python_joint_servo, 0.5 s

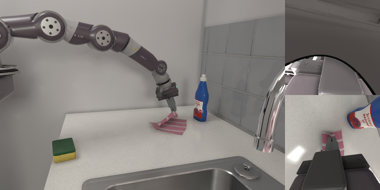R joints 78 80 7 34 1 33 -52, 203 -842 63, 10 -43 -90, -46 -82 34, 2. L joints -36 17 2 112 0 49 36, 349 -26 289, 0 0 -100, 0 -100 0, 94. Torso joints 849. Camera -615 -454 347, 93 -27 -24, -27 -96 2
right.servo_j([1.359, 1.393, 0.128, 0.588, 0.015, 0.569, -0.906])
right.gripper.move(0.002)
left.servo_j([-0.633, 0.298, 0.032, 1.953, 0.001, 0.859, 0.633])
left.gripper.move(0.094)
torso.move(0.849)

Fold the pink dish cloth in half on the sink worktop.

right.servo_j([1.396, 1.639, 0.020, 0.401, 0.037, 0.475, -0.961])
right.gripper.move(0.003)
left.servo_j([-0.633, 0.298, 0.033, 1.954, 0.001, 0.858, 0.632])
